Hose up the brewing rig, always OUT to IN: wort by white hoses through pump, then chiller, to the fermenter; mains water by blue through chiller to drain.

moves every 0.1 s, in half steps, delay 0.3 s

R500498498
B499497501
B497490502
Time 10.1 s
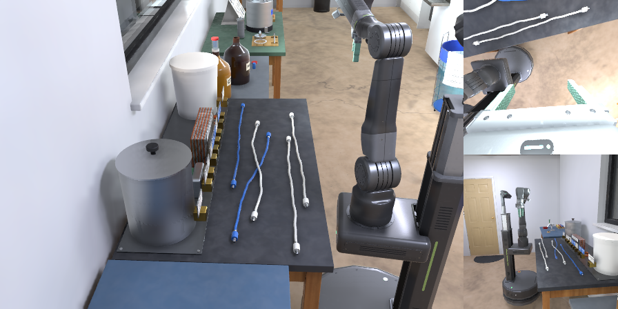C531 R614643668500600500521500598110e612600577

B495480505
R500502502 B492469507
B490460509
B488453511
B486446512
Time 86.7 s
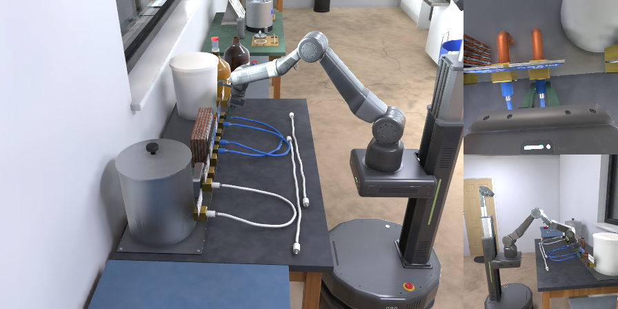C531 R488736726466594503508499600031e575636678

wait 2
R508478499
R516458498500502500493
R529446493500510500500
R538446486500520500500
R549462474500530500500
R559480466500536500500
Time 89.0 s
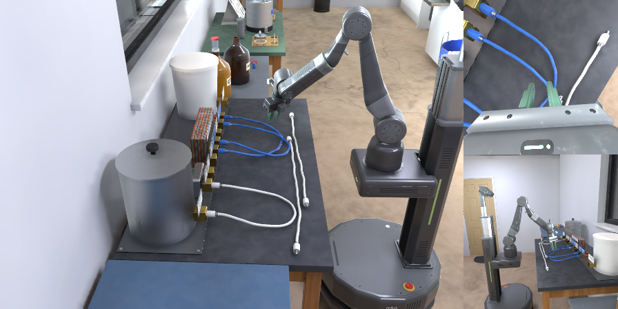C531 R541726696485594531590500543024e610606652

R543544489500532500500
R526544500500524500500
R511536506500516500500
R503520506
R502508502
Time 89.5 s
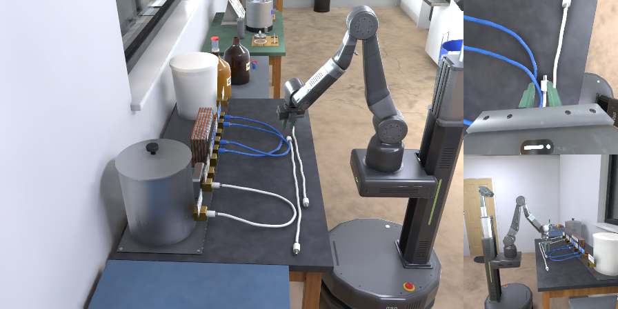C531 R556735690496594534599500512024e608607650

hold
hold
hold
hold
R500500500
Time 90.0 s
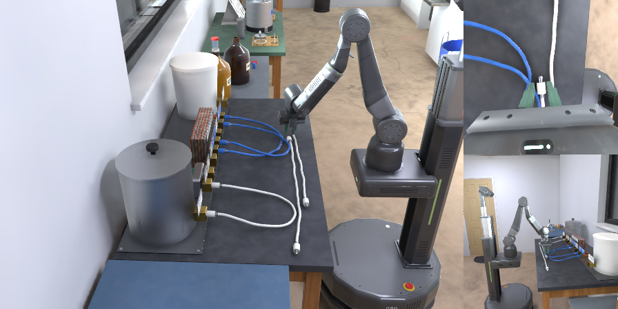C531 R557739691498594534600500507024e605608651

R500500502
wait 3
R500506510
R499514520
R501522520
R501524516
R501524508
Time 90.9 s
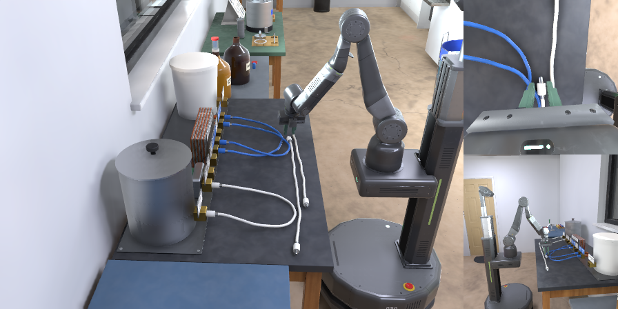C531 R556740693498594534600500507024e603609652

R502522502500502500504
R501516494
R500510490
R501502484
R503500479
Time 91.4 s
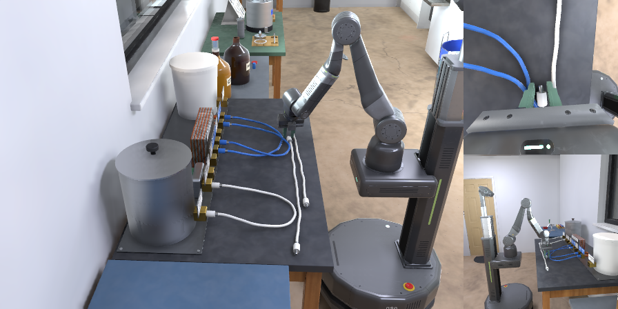C531 R556746695498594534600500507024e597613655

R502500477
R502500477
R503500481
R502500488
R501500494
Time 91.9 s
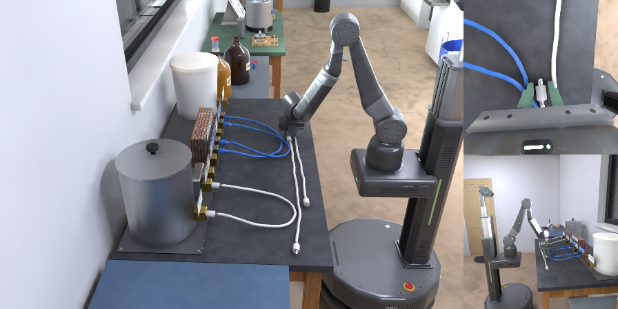C531 R556747691498594535600500506028e598612652

hold
hold
R502498500500500500472
hold
hold
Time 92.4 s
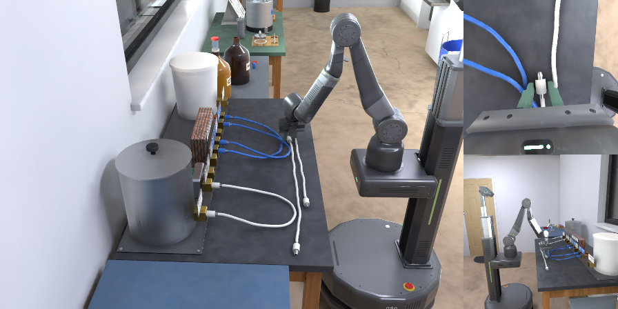C531 R556747688498594534600500507028e598612651

hold
hold
hold
hold
hold
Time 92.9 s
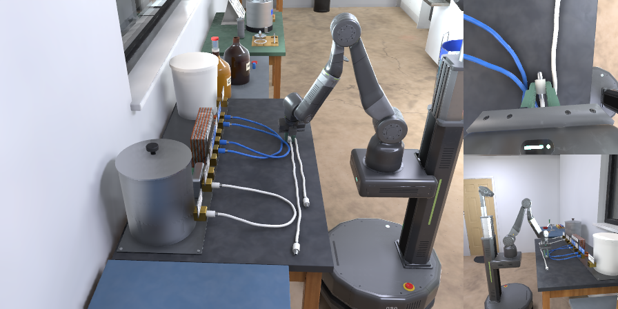C531 R557747688498594534600500507019e598612651

R510482498500496500500
R520462497500492500500
R532442497500484502500
R536424496500476500500
R537410492500470500500
R524408486500468500500
R484426474500466500500
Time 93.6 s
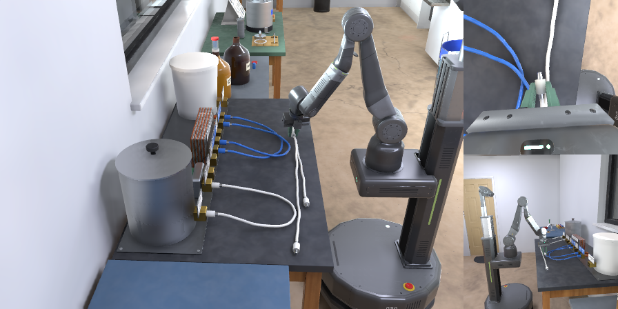C531 R562735688493594534598500519019e614605649

R438450463500466498500
R408476458500466498500
R400494459500466500500
R398502459500466500500
R398502459500466500500
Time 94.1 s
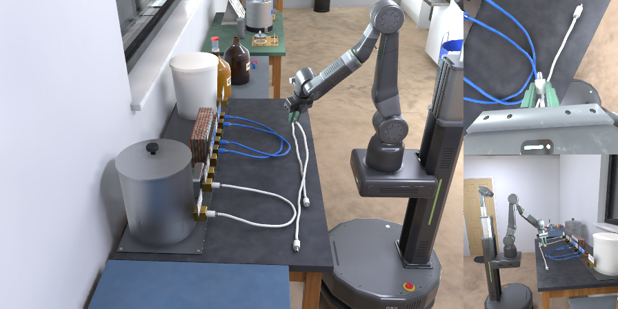C531 R554718680484594530587500549019e628601645

R398502459498466502500
R400500459498466502500
R402500455500466502500
R403502450500466502500
R408502444500466500500
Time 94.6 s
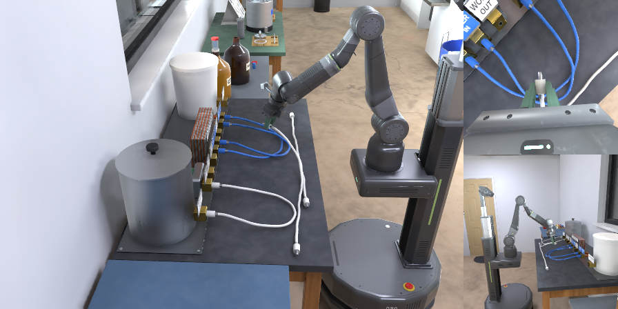C531 R526719669475594523567500574019e610606643

R417502436500466500500
R431504422498466502500
R446506411498466502500
R455518408500466500500
R460534415500468500500
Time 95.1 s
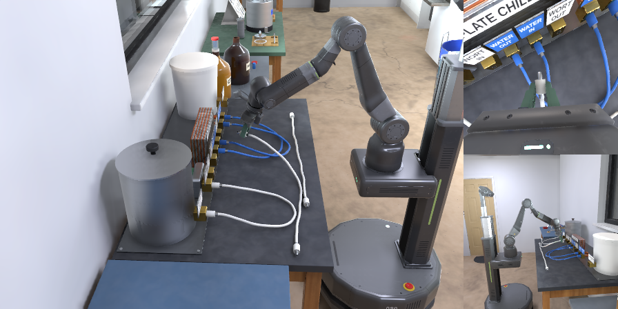C531 R501720651469594514540500592019e596613638

R464550441498470500500
R469558468498474500500
R478550489498484500500
R488534500500492500500
R494516503500496502500
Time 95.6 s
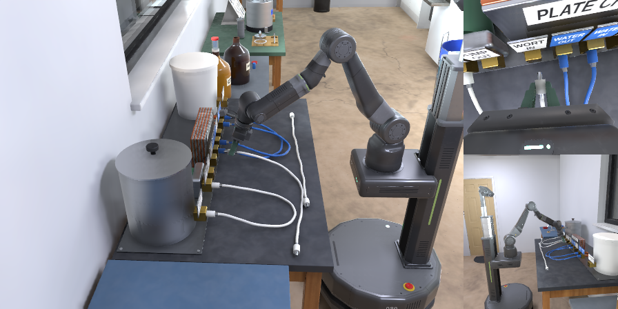C531 R490731633466594504512500599019e585622630

hold
R502500502
hold
hold
hold
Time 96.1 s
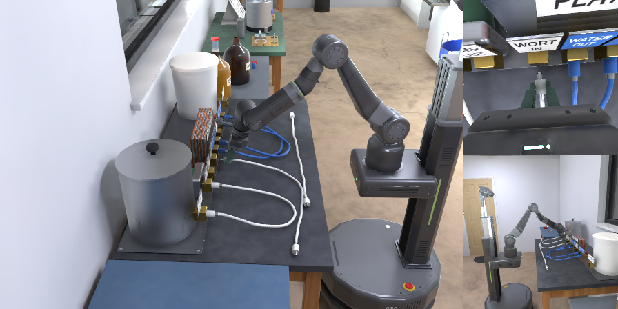C531 R488736632465594503508500600019e581624630

R492496501
R482496501498500498500
R482498501
R486498502500500500500
R486498502
R486498502
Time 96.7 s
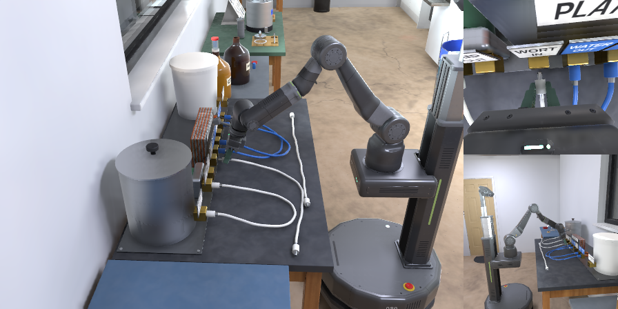C531 R485736632466594502508501600019e579626630

R490498502
hold
hold
R484498502
R474498502
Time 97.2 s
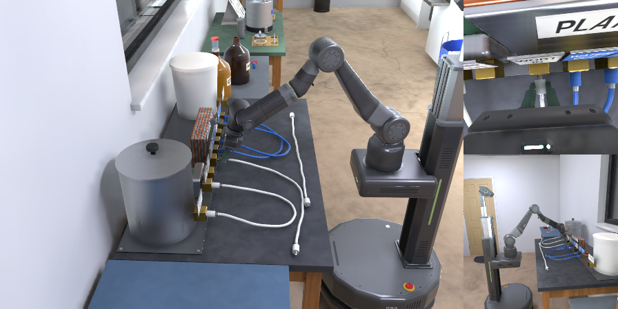C531 R483736633467594502508500600019e578627630

R468498503
R462498504
R464500504
R472500502
R482500501
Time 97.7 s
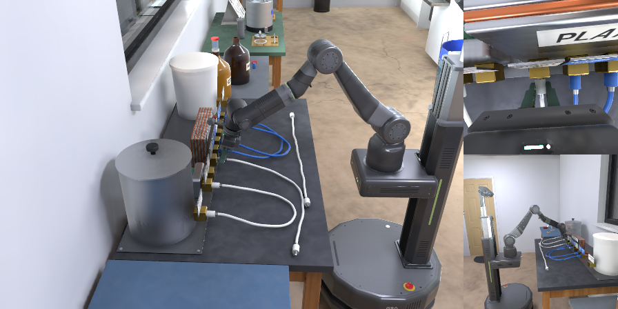C531 R481736633469595502508500600019e575630630

R494500501
R500498500
R504498499
R504498501
R504498501
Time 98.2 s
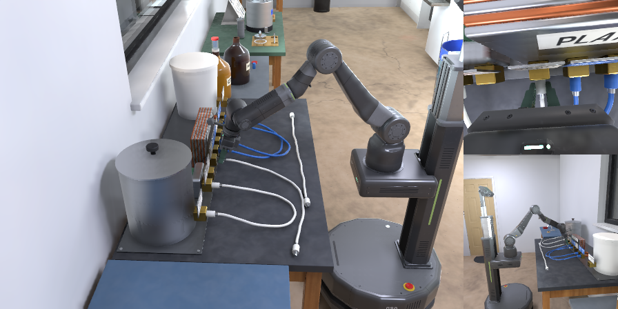C531 R481736633467594502508500600019e576629630

hold
hold
R504498499500500500512
hold
hold
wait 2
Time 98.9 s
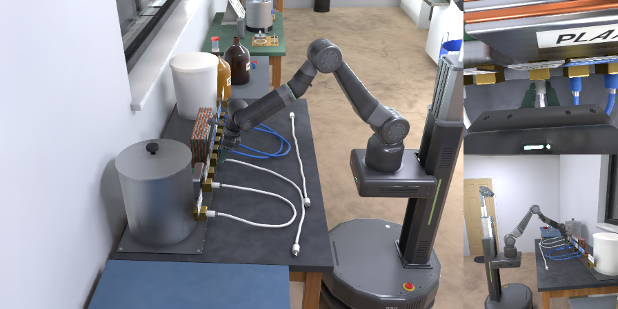C531 R481736633466594502508500600019e577628630

hold
R502498502
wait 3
R508480501
R518460497500498500500
R530442483500490500500
R541438463500480500500
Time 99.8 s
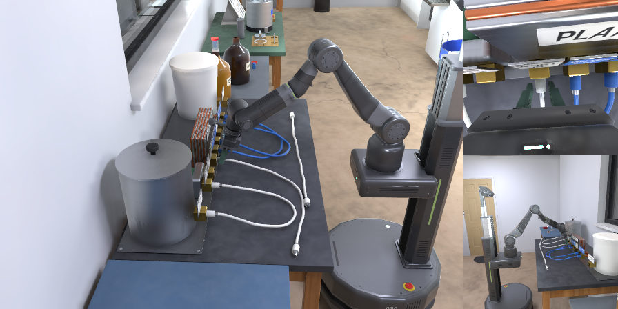C531 R481736633466594502508500600031e578627630

R548460434500472500500
R551488411500468500500
R551502399500466500500
R551502399500466500500
R553502399500466500500
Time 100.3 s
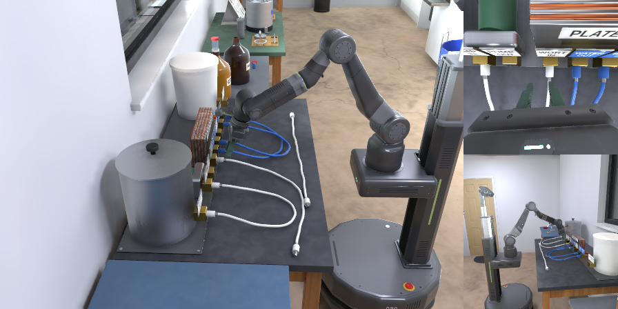C531 R491723622466594497491500600031e590618627

R553502401500464500500
R553502401498464500500
R551502401498466500500
R553502401500466498500
R553502401500466498500
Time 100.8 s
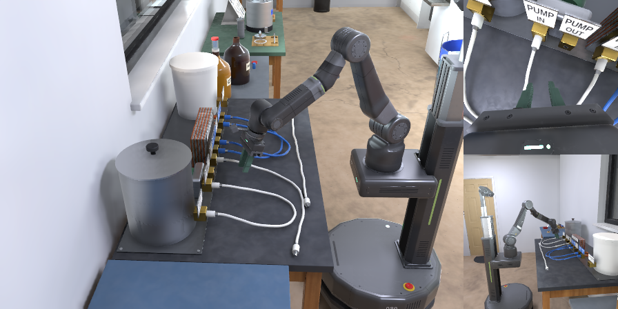C531 R505725594469594486459499591031e598616619

R553502401500466500500
R553502401498464500500
R553502401498464500500
R553502402498466500500
R553502402500466500500
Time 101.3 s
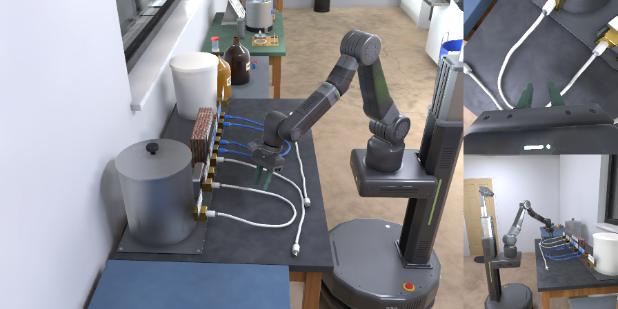C531 R520726566475594477432499573031e603616609

R553504402500466500500
R551506403498466498500
R550512405498466498500
R541530413500468500500
R531542426500470500500
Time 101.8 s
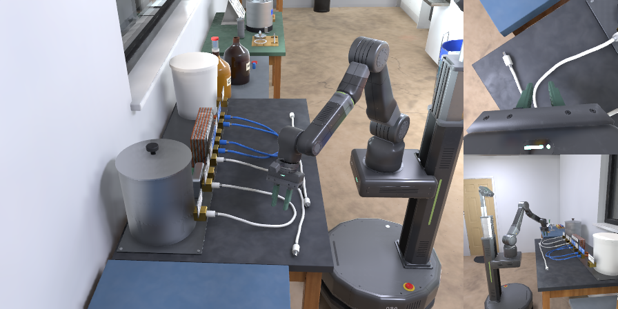C531 R534727538484594470412499547031e607619598

R519546451498478500500
R508538472498486500500
R502522488
R500508498
R500500502
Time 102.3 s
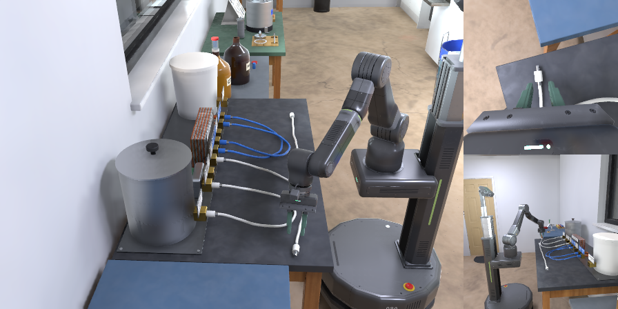C531 R543737519492594467403500522031e604628586

hold
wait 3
R501498504
hold
hold
hold
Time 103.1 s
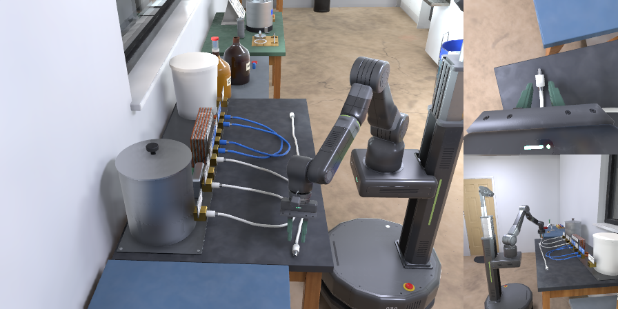C531 R542739518493594467402500521031e604629586

R502510500
R504522497
R503530495
R501530494
R499522494
R499512496
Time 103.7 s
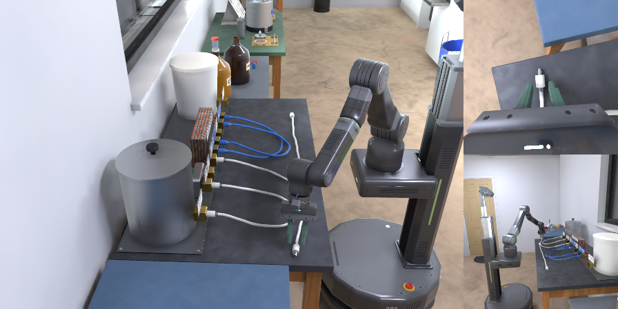C531 R543744517493594467402500521031e603631584

hold
hold
R502498502500502500469
hold
hold
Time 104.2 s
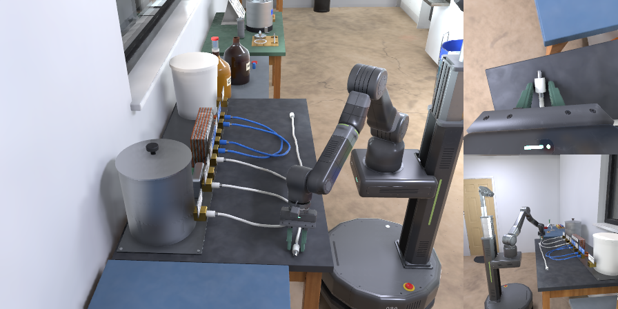C531 R542747516493594467402500521031e602633582

hold
hold
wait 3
R500478502500502500500
R499456504500506500500
R492436511500516500500
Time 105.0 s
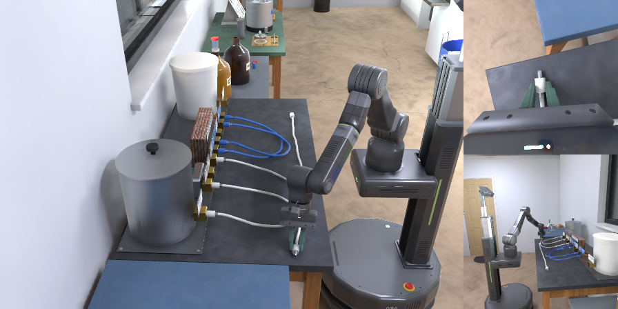C531 R542747516493594467402500522019e602633582

R479424523500526500500
R460432545500532500500
R444448566500536500500
R431470578500536500500
R428484580500536502500
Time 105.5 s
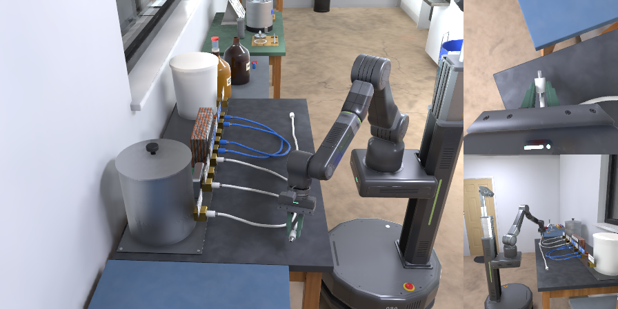C531 R537731521487594469408500539019e605625589

R428490582500538502500
R428490582500538500500
R428492584500536500500
R431492586502536502500
R435492587500536502500
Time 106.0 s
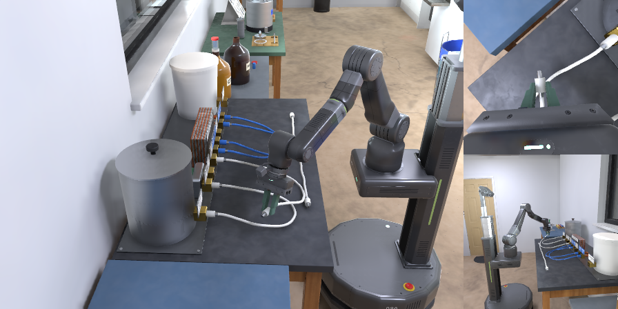C531 R517726543477594475427501569019e599623598

R439492591500536500500
R449494597500536500500
R457494602500538502500
R468496606500536502500
R481500608502536500500
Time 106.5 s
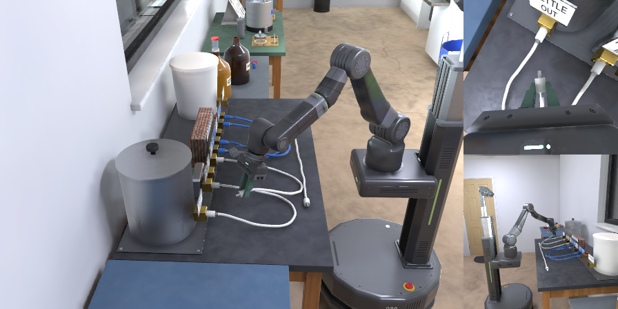C531 R499725567470594484455501589019e591624606

R489504609502536500500
R493510606500536500500
R486524593500534500500
R477538574500532500500
R475542546500524500500
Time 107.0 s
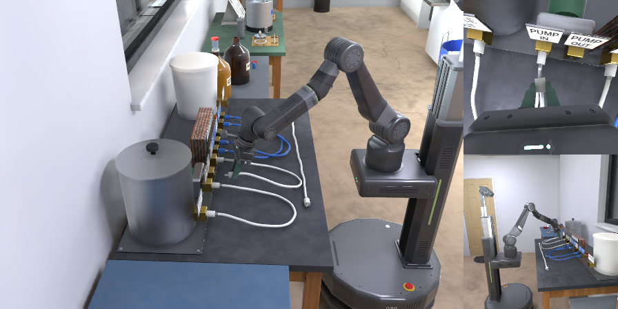C531 R493726596466594496489500599019e589622617

R477536522502514502500
R487520506502506502500
R496506501
hold
hold
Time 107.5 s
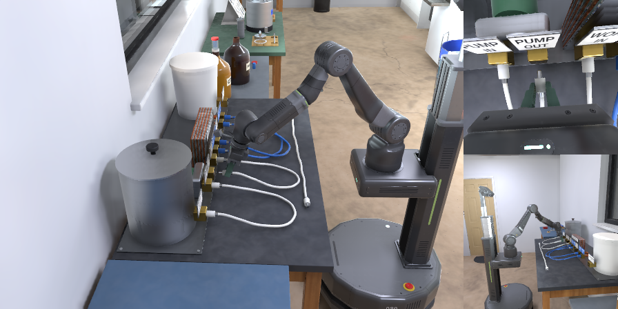C531 R487736608466594503508500600019e581627618

R492500501498500498500
R484500502
R482500503
R484498502
R486498502
R488498502
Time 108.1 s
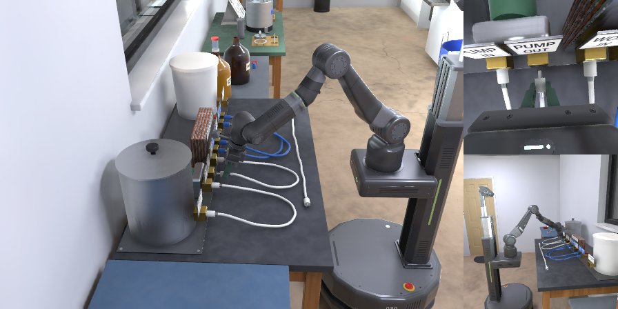C531 R484737608467594502508500600019e579629618

hold
R494500503
hold
hold
R486500502
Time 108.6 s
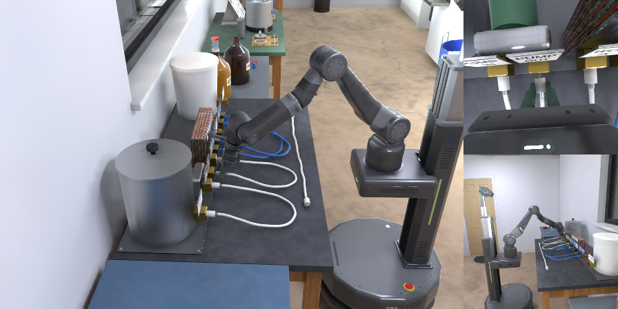C531 R482736608467594502508500600019e578631618

R476500504
R470500505
R464500504
R470500503
R474500502
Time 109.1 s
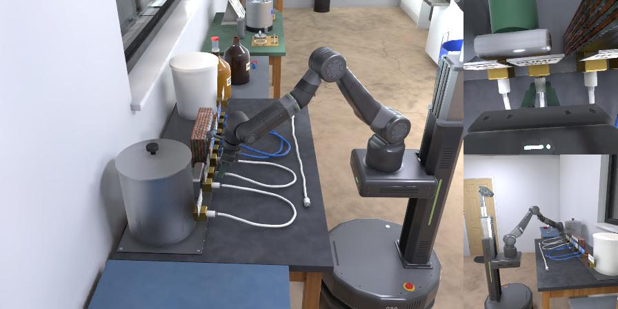C531 R480736608468595502508500600019e576633618

R484500502
R496500501
R502500502
R504500501
R504498501
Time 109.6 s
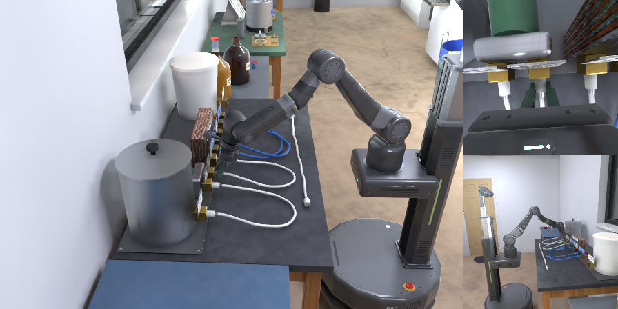C531 R479736608469595502508500600019e576633618

hold
R505498503
hold
R504498501500500500512
hold
hold
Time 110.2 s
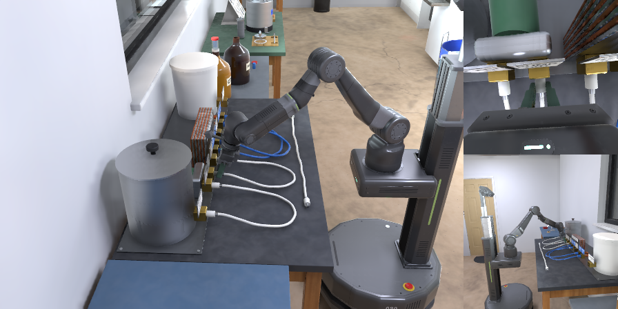C531 R479736608467594502508501600019e576632618

R504498501
hold
hold
R508480501
R517460503500502500500
R530442513500508500500
